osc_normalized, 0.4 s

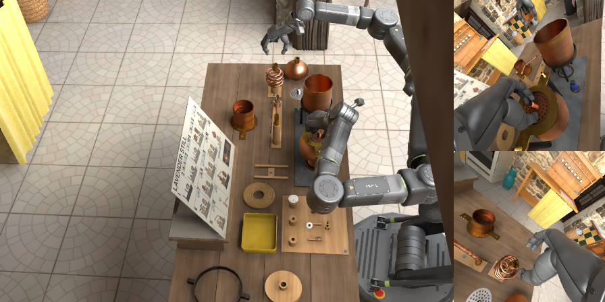R 657 -401 232, 4 1 -100, 98 18 4, 48, tips 15 15 124, 23 78 125, 6 78 125, -10 40 66, -21 39 59. L 417 -21 191, 2 -5 -100, -82 57 -4, 24, tips 15 -27 125, 24 -67 125, 7 -66 125, -10 -41 66, -22 -39 58. Base. Camera 315 1339 1636, 21 -63 -75, -96 -26 -5

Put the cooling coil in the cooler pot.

[0.000, 0.000, 0.000, 0.000, 0.000, 0.000, 0.00, 0.000, 0.000, 0.000, 0.000, 0.000, 0.000, 0.000, 0.000, 0.000, 0.000, 0.000, 0.000, 0.000, 0.000, 0.000, 0.010, 0.079, 0.157, 0.000, 0.000, 0.014, 0.49, 0.000, 0.000, 0.000, 0.000, 0.000, 0.000, 0.000, 0.000, 0.000, 0.000, 0.006, 0.001, 0.000, 0.000, 0.000, 0.000, 0.000, 0.000]
